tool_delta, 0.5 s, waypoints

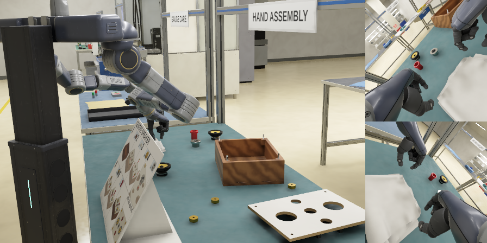R -132 519 1830, -1 100 0, 69 0 73, 17, tips 15 24 124, 15 70 125, 7 43 74, -10 40 66, -22 39 60. L -149 517 2020, 0 100 0, -99 0 12, 17, tips 15 -24 124, 15 -69 126, 6 -43 74, -10 -40 66, -21 -39 60. Base. Camera 1412, -1 24 97, 100 4 0

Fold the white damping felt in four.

R568405498500499497501t500500500i500499500m500500500r500500500l501500499 L566629498500501530501t500500500i500500500m500500500r500499500l500500500 B500500500
